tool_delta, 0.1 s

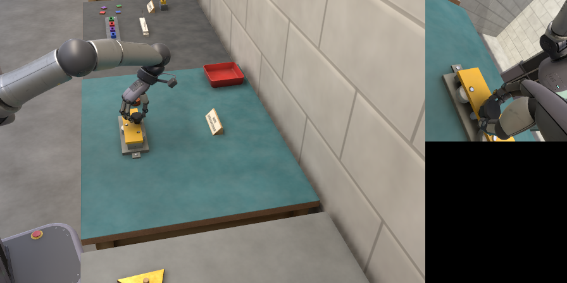R -224 761 1130, 1 100 0, -84 1 -54, 31, tips 14 17 104, 21 60 105, 5 61 105, -8 36 47. Base. Camera 830, 1 60 80, 100 -1 0

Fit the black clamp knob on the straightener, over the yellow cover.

R500499503499500573486t502521494i497487497m499489496r500500500 B500500500
